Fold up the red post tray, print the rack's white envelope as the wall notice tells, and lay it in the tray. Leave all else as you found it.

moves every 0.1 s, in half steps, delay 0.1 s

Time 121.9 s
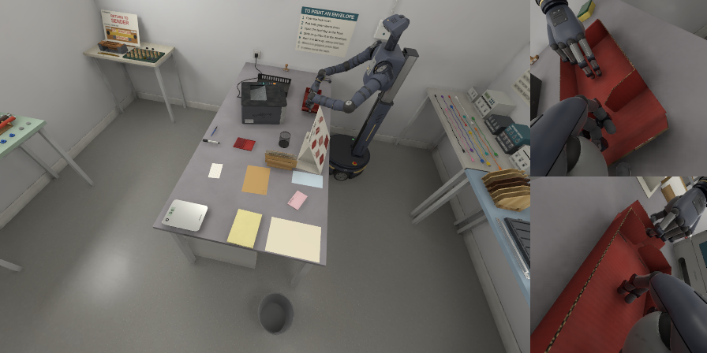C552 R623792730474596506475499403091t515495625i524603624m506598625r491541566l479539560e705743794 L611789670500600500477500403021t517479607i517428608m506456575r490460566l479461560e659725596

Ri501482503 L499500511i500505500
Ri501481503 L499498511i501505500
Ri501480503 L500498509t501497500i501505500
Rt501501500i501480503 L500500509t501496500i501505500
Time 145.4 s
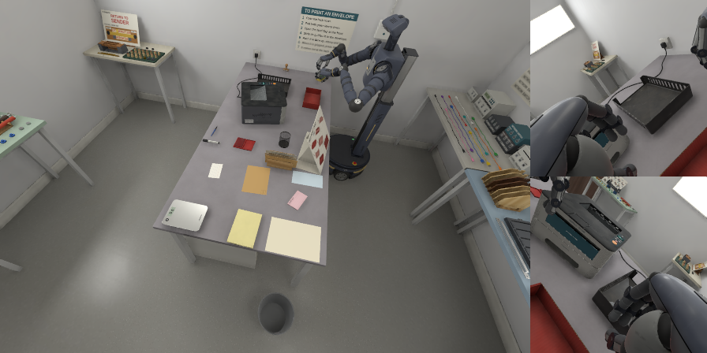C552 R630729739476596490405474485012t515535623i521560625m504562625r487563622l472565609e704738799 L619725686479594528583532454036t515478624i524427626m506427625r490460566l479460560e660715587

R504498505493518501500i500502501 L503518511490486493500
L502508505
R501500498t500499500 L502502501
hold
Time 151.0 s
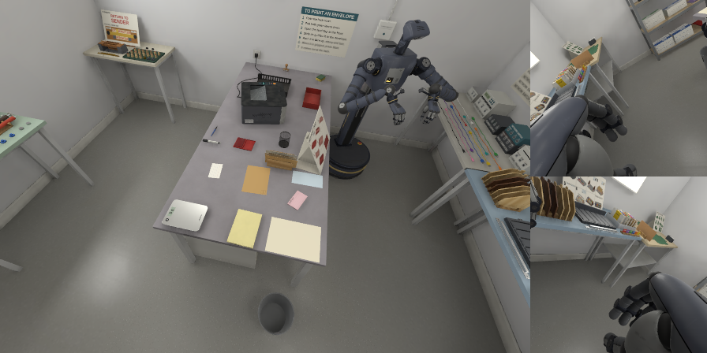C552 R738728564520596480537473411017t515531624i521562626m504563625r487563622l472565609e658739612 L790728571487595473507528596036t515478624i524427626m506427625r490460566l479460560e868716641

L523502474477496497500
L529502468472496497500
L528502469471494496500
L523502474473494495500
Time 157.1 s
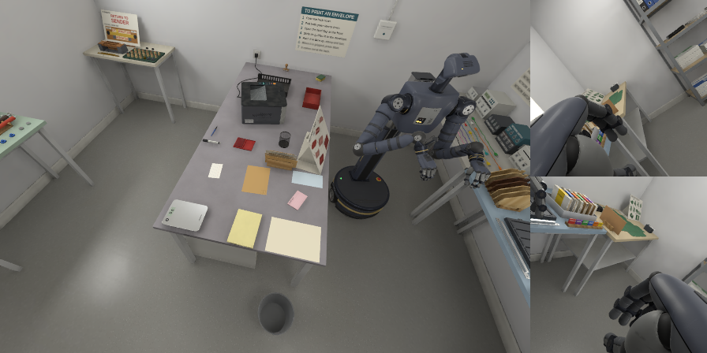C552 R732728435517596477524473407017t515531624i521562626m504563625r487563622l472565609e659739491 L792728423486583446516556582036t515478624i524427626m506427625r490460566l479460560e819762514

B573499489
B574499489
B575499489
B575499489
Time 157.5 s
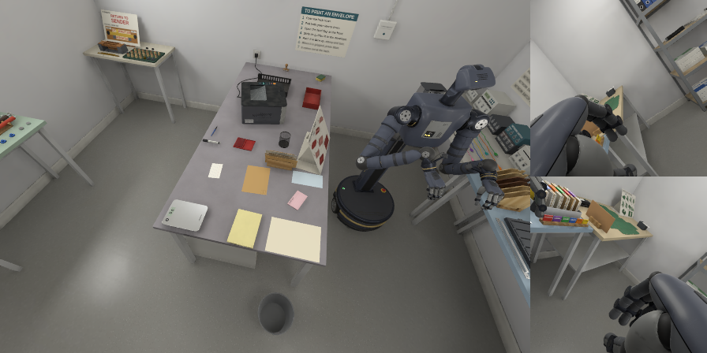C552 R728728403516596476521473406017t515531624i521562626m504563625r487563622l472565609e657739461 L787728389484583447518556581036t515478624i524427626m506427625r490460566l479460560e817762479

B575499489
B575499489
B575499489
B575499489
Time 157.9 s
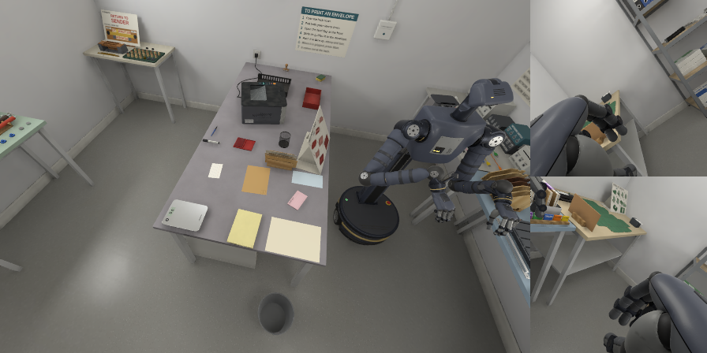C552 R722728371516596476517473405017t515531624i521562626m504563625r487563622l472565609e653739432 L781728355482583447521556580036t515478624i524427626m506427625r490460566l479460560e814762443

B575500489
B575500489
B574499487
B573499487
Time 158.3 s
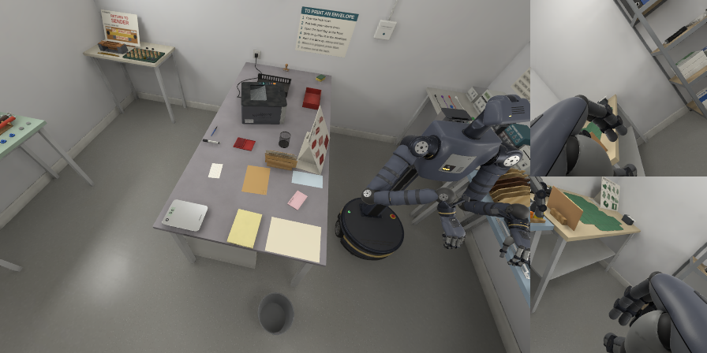C552 R717728343515596475515473405017t515531624i521562626m504563625r487563622l472565609e650739409 L775728325480583448524556580036t515478624i524427626m506427625r490460566l479460560e811762417

B573499490
B572499490
B570499489
B569500490
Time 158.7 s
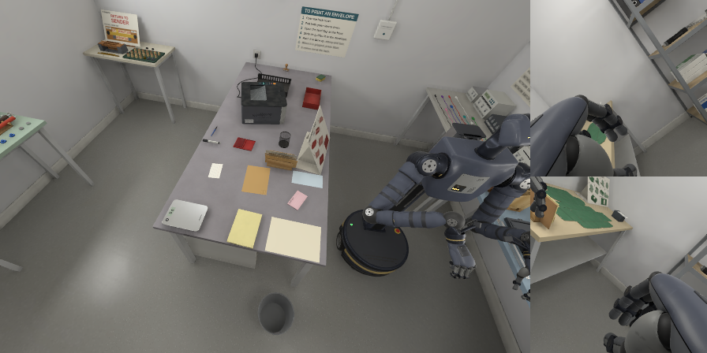C552 R708728308514596475511473404017t515531624i521562626m504563625r487563622l472565609e643739374 L765729288478583449527556579036t515478624i524427626m506427625r490460566l479460560e805762374

B568500490
B566499489
B565499489
B563500491
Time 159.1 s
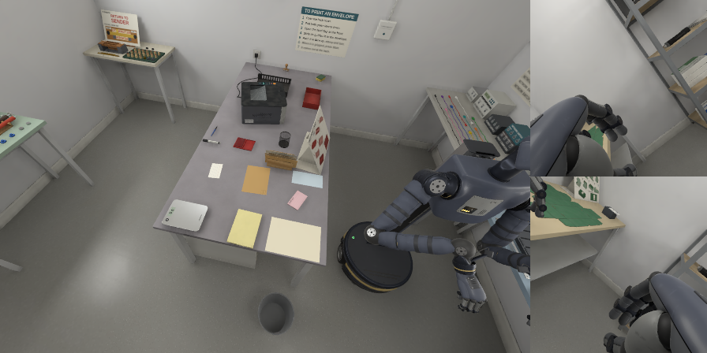C552 R699728280513596474507473404017t515531624i521562626m504563625r487563622l472565609e638739348 L756729258476583449530556578036t515478624i524427626m506427625r490460566l479460560e799762343

B561500491
B559499490
B557499490
B555500493
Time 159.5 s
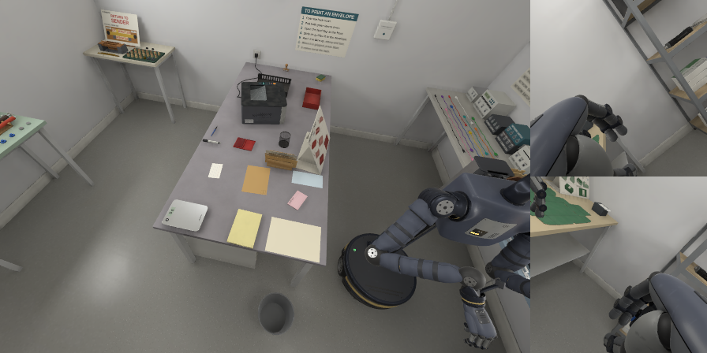C552 R691728255512596474505473404017t515531624i521562626m504563625r487563622l472565609e632739325 L748728231475583450532556577036t515478624i524427626m506427625r490460566l479460560e793762316

B553500493
B550500491
B547500492
B545500493
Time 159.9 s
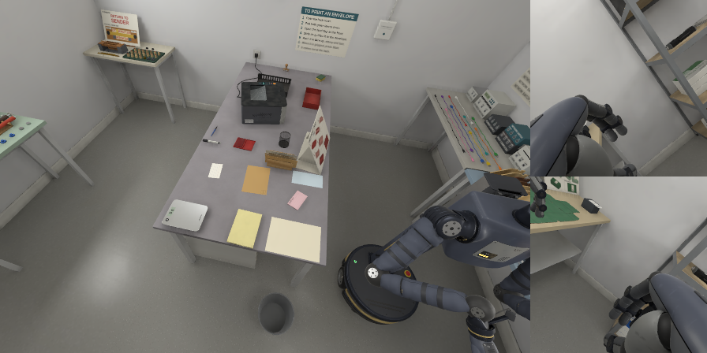C552 R685728236512596474503473404017t515531624i521562626m504563625r487563622l472565609e628739310 L741729211474583451533556576036t515478624i524427626m506427625r490460566l479460560e788762298

B543500493
B540500493
B536500493
B534500494
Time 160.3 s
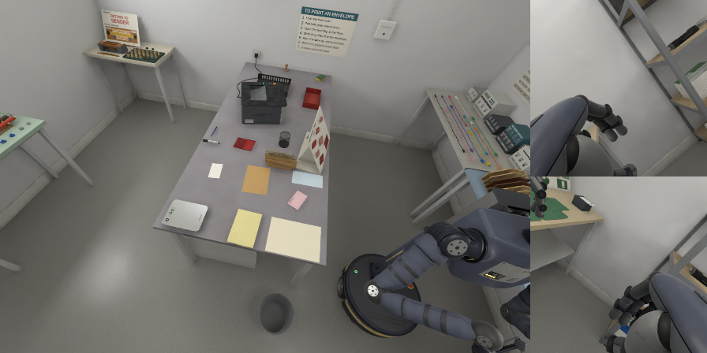C552 R678729216511596474501473404017t515531624i521562626m504563625r487563622l472565609e622739290 L733729190473583451535556575036t515478624i524427626m506427625r490460566l479460560e782762274

B531500495
B528500495
B525500496
B522500497
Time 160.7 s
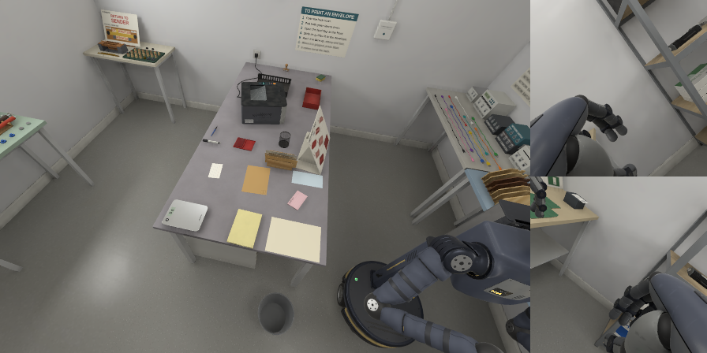C552 R674728206511596473499473404017t515531624i521562626m504563625r487563622l472565609e619739282 L728729179472583452536556575036t515478624i524427626m506427625r490460566l479460560e779762264

B518500497
B515500497
B512500498
B509500499
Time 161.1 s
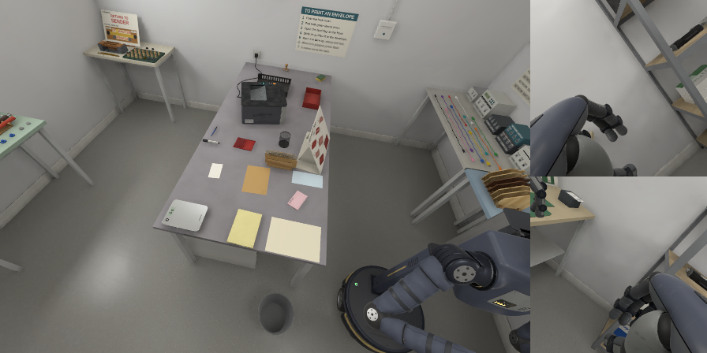C552 R670728198511596473498473404017t515531624i521562626m504563625r487563622l472565609e616739275 L725729170472583452537556575036t515478624i524427626m506427625r490460566l479460560e776762255

B505500499
B503500500
B505500497
B514500491
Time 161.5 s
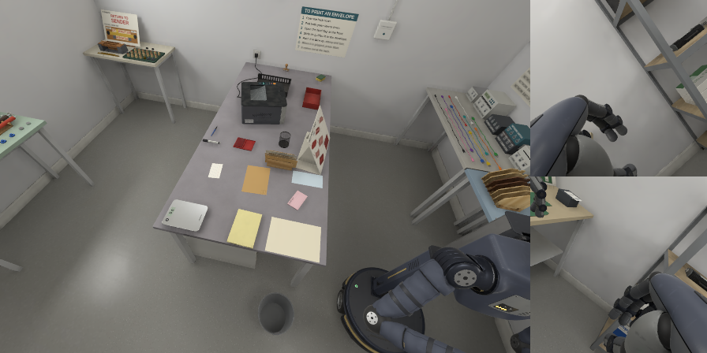C552 R669728195511596473498473404017t515531624i521562626m504563625r487563622l472565609e615739272 L724728168472583452537556574036t515478624i524427626m506427625r490460566l479460560e775762251

B525499483
B535499476
L495504493 B544499471
R496502498 B552498465
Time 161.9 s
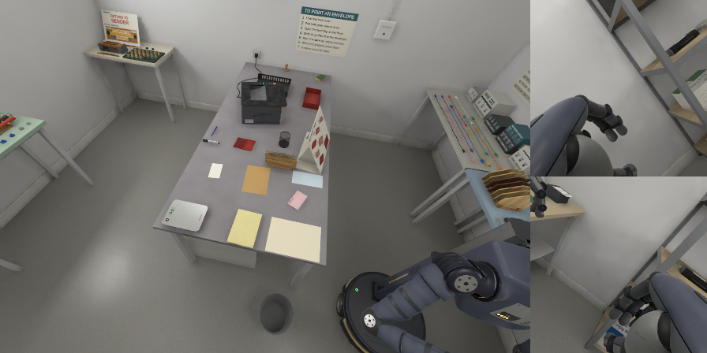C552 R661728189509596473493473404017t515531624i521562626m504563625r487563622l472565609e611739268 L714728159469583453540556572036t515478624i524427626m506427625r490460566l479460560e770762240

L498500499 B558498460
B562497458
L496502498 B565497456
B566497457
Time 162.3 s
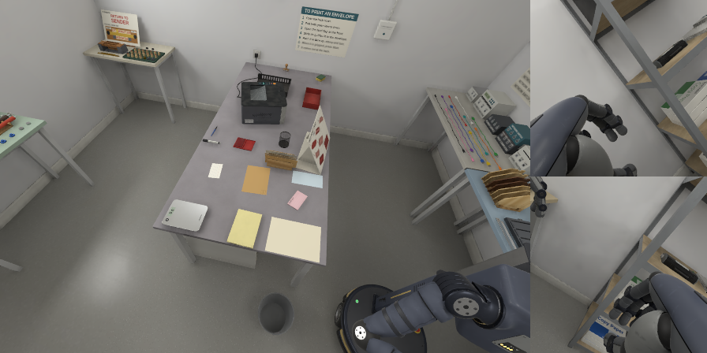C552 R636728172505596472480473406017t515531624i521562626m504563625r487563622l472565609e596739256 L685728135463583458550556566036t515478624i524427626m506427625r490460566l479460560e748762204

B565497458
B562497459
B557498463
B550498468
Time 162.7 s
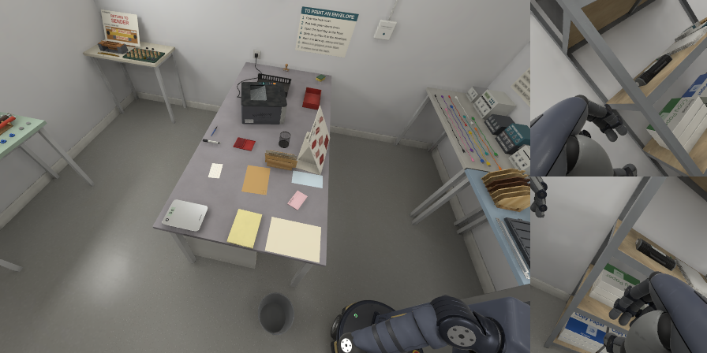C552 R610729158502596471468473409017t515531624i521562626m504563625r487563622l472565609e581739247 L653729114458583463558556559036t515478624i524427626m506427625r490460566l479460560e726762176

B542498471
B533499478
B523499487
R505496503 L505496503 B512499493
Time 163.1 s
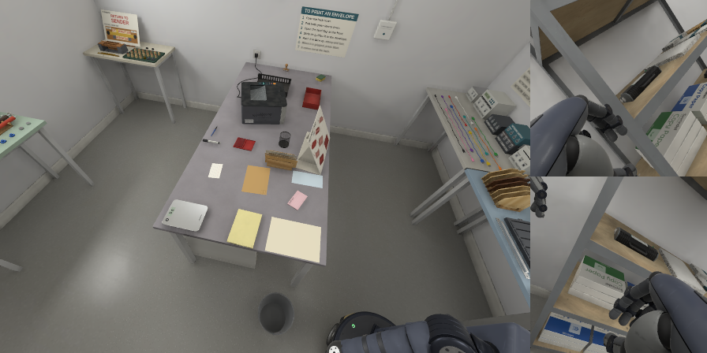C552 R594729152500596471461474412017t515531624i521562626m504563625r487563622l472565609e574739244 L633729105456583467563555555036t515478624i524427626m506427625r490460566l479460560e714762163

hold
R505496503
L504498502
hold
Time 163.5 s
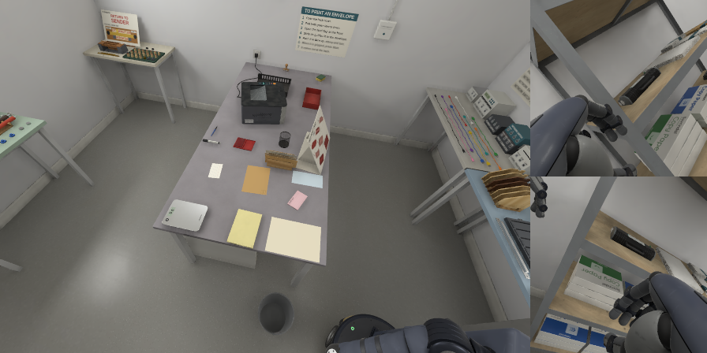C552 R592728151499596471461473412017t515531624i521562626m504563625r487563622l472565609e573739242 L631728104455583467563556554036t515478624i524427626m506427625r490460566l479460560e712762161

hold
hold
R502500501
hold
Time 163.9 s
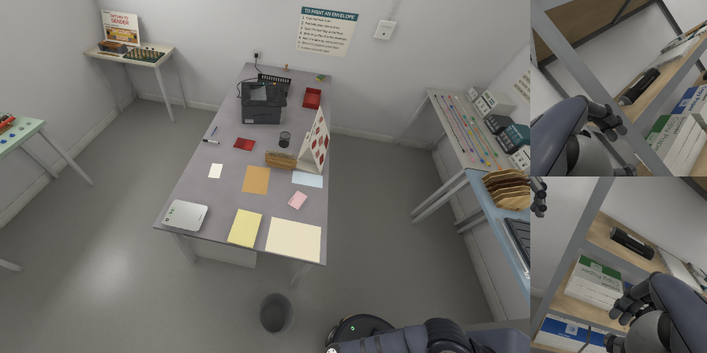C552 R592728151499596471460473412017t515531624i521562626m504563625r487563622l472565609e573739242 L631728104455583467563556554036t515478624i524427626m506427625r490460566l479460560e712762161

hold
hold
B501500499
B506500495
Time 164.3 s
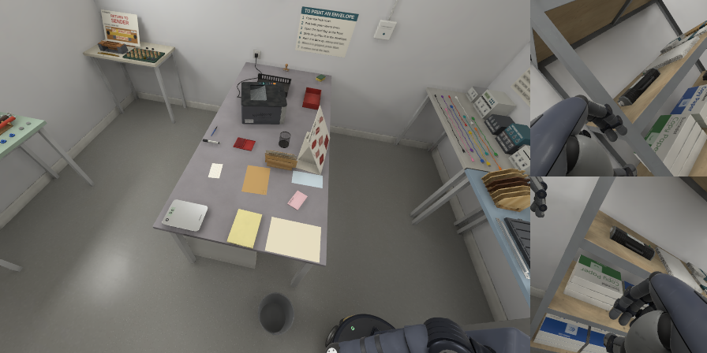C552 R592728151499596471460473412017t515531624i521562626m504563625r487563622l472565609e573739243 L631728104455583467563556554036t515478624i524427626m506427625r490460566l479460560e712762161

B513500488
B519500484
B525500480
L496502498 B531500475
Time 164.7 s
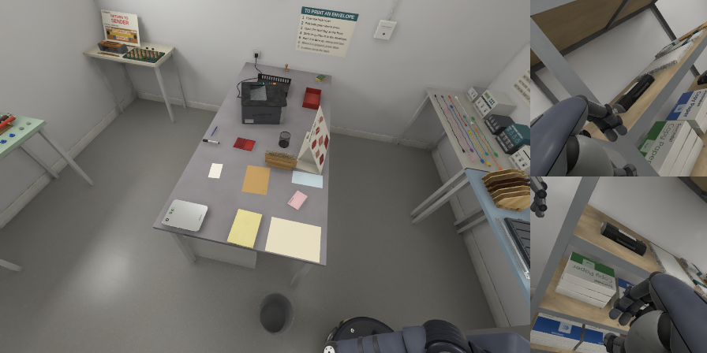C552 R582728151497596471455473415017t515531624i521562626m504563625r487563622l472565609e568739243 L618728101453583470566556550036t515478624i524427626m506427625r490460566l479460560e702762153

B537499468
R497500501 B542499462
B548499457
B552498452
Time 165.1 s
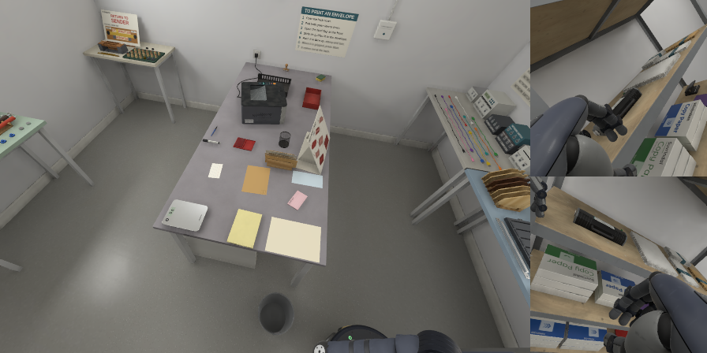C552 R561728150494596472445473421017t515531624i521562626m504563625r487563622l472565609e558739243 L591728097450583475572556542036t515478624i524427626m506427625r490460566l479460560e681762138

L497500501 B556498445
B560497443
B564497439
R497502501 B566496436
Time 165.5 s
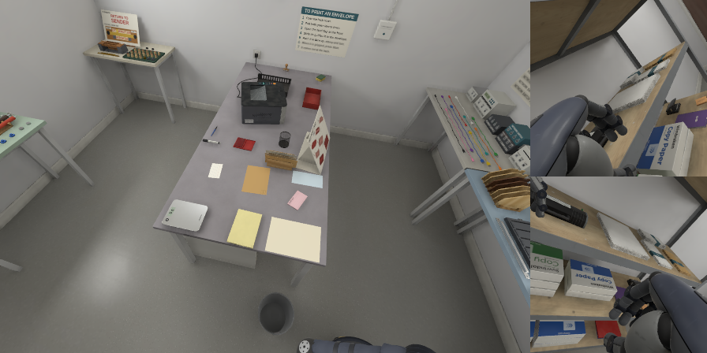C552 R535728153490596473434473430017t515531624i521562626m504563625r487563622l472565609e548739246 L556728096447583483577556530036t515478624i524427626m506427625r490460566l479460560e656762126

L497502501 B568496434
B570496434
B571496433
R499500502 B571495431
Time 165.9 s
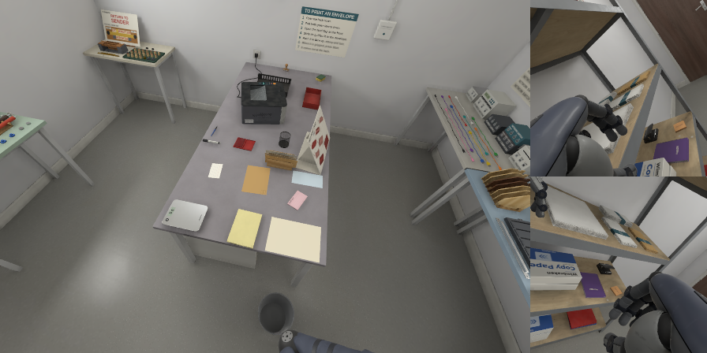C552 R501728164485596476421473445017t515531624i521562626m504563625r487563622l472565609e533739252 L510728104444583495582556514036t515478624i524427626m506427625r490460566l479460560e614762113

B571495431
B570495434
B569496436
B567496438
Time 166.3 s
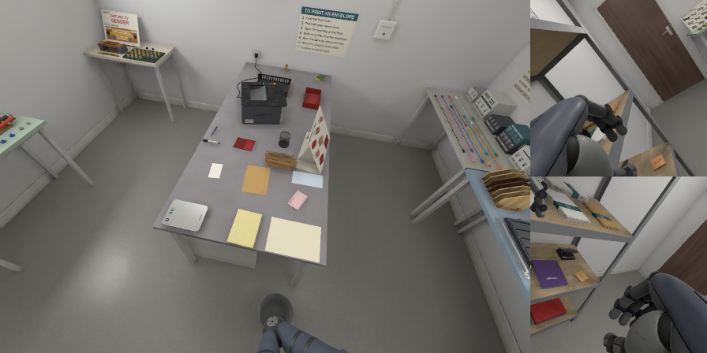C552 R469728182480596480411473463017t515531624i521562626m504563625r487563622l472565609e519739261 L465729121445583507583556496036t515478624i524427626m506427625r490460566l479460560e569762108

B564496438
B561496441
B558496446
L502498501 B554497450
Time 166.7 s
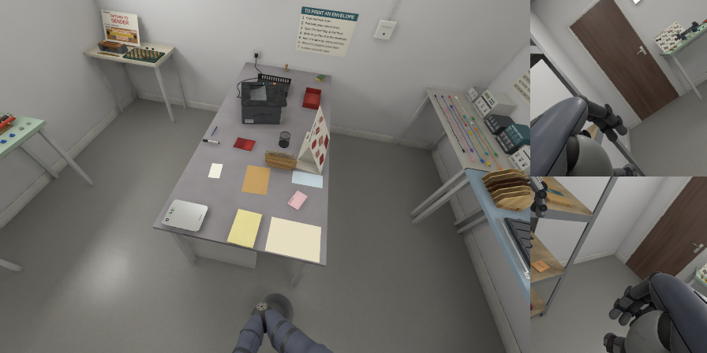C552 R442729207476596484405473482017t515531624i521562626m504563625r487563622l472565609e506739275 L425729148447583518580556479036t515478624i524427626m506427625r490460566l479460560e518762114

B549497455
B544498460
B539498466
R503498499 B533498471
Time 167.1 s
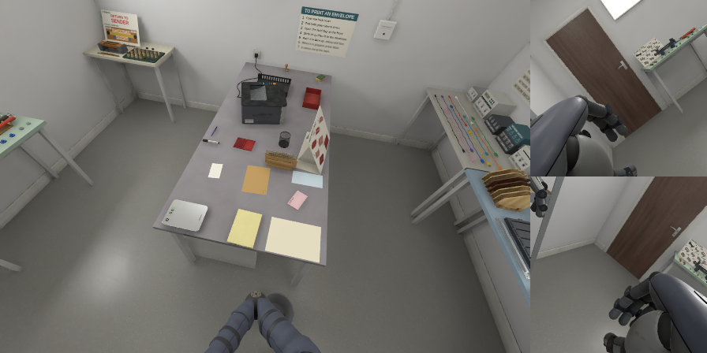C552 R427729225474596488404473495017t515531624i521562626m504563625r487563622l472565609e500739284 L403729169450583525577556468036t515478624i524427626m506427625r490460566l479460560e491762123

B527499477
R504498497 L504498497 B521499485
R503498495 L503498495 B514499490
B508499494
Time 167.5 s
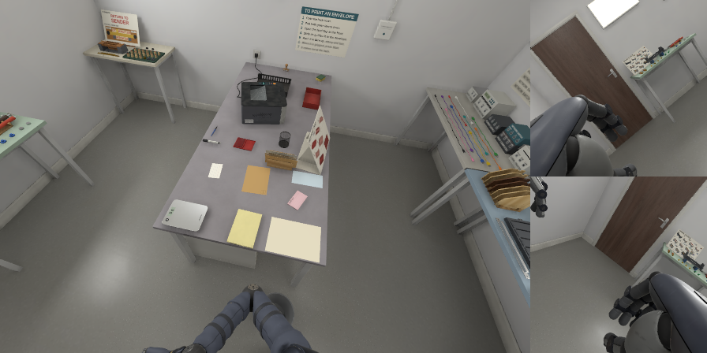C552 R421729234474596489404473501017t515531624i521562626m504563625r487563622l472565609e497739288 L393729180452583528575556464036t515478624i524427626m506427625r490460566l479460560e478762128

hold
hold
hold
hold
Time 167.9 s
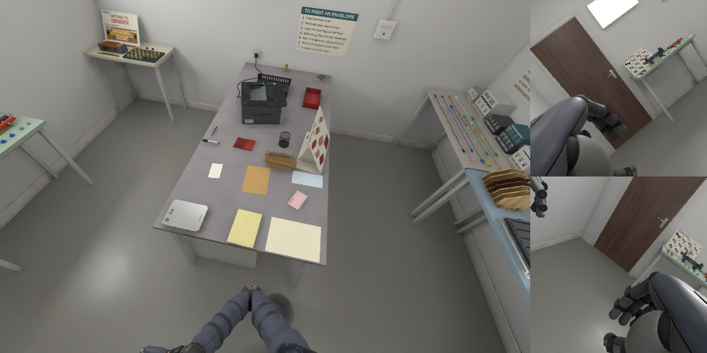C552 R420728234473596489404473501017t515531624i521562626m504563625r487563622l472565609e496739289 L393728180452583528575556464036t515478624i524427626m506427625r490460566l479460560e477762129

hold
hold
hold
hold
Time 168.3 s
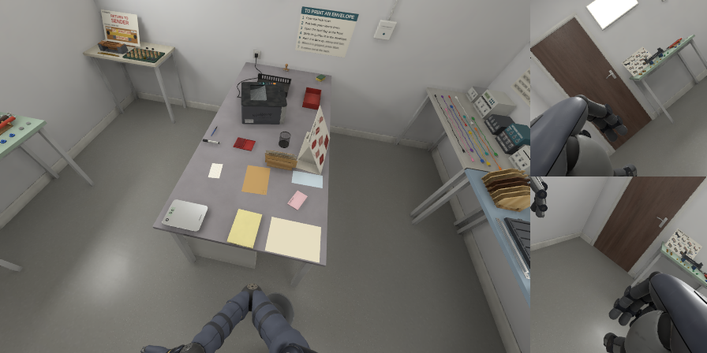C552 R420728235473596489404473502017t515531624i521562626m504563625r487563622l472565609e497739289 L393728180452583528574556463036t515478624i524427626m506427625r490460566l479460560e477762129

hold
hold
B501500500
B503500499
B507500499
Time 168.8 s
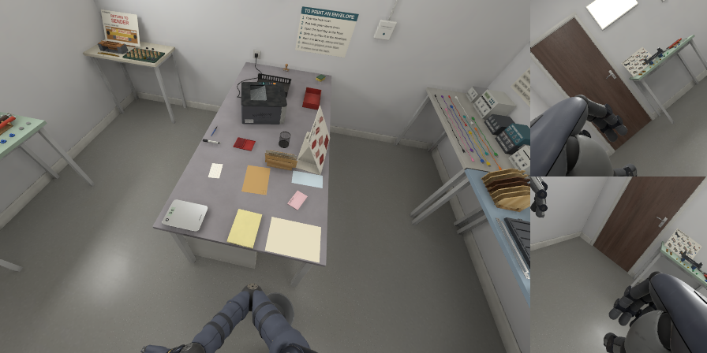C552 R420728235473596489404473502017t515531624i521562626m504563625r487563622l472565609e497739289 L393728180452583528574556463036t515478624i524427626m506427625r490460566l479460560e477762129

B511500499
B515500500
B519500500
B523500500
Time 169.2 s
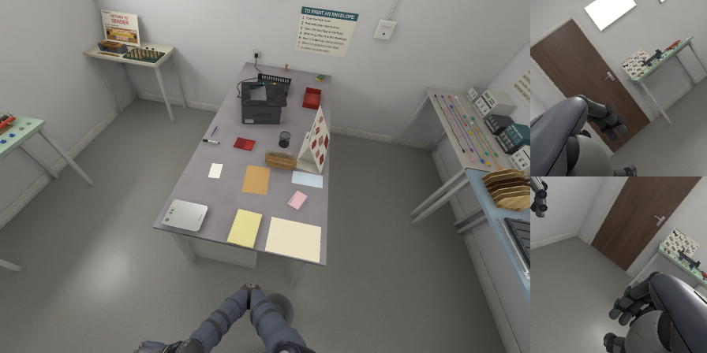C552 R416728238473596490404473503017t515531624i521562626m504563625r487563622l472565609e493739291 L387728184452583529574556462036t515478624i524427626m506427625r490460566l479460560e469762132

B527500499
B531500499
B535501499
B539501498
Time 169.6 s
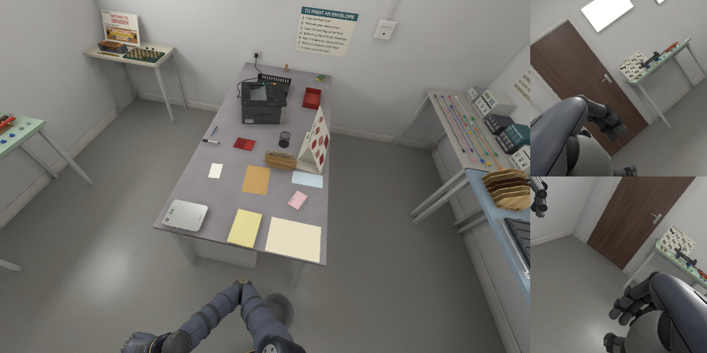C552 R407728244473596491404473505017t515531624i521562626m504563625r487563622l472565609e486739295 L377728190453583530573556460036t515478624i524427626m506427625r490460566l479460560e460762136

B542501495
B545501493
B548501492
B552501490
